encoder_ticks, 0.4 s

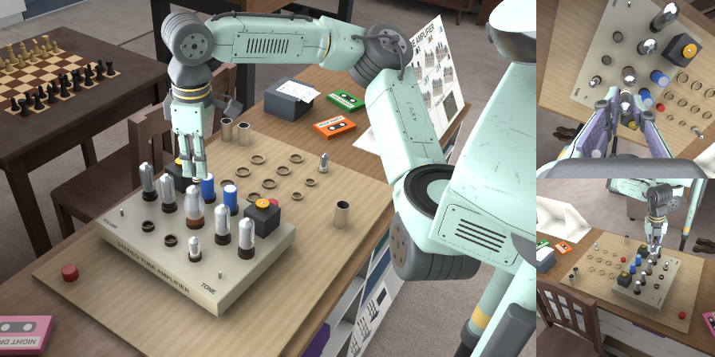R joints 54 114 -72 105 118 -100 32, 660 38 229, -1 0 -100, 43 -90 0, 19. Torso joints 603. Base. Camera 170 595 785, 40 -67 -62, -84 -54 4
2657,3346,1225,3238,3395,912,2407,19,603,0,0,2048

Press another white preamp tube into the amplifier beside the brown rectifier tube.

2535,3308,1161,3222,3336,953,2481,9,603,0,0,2048
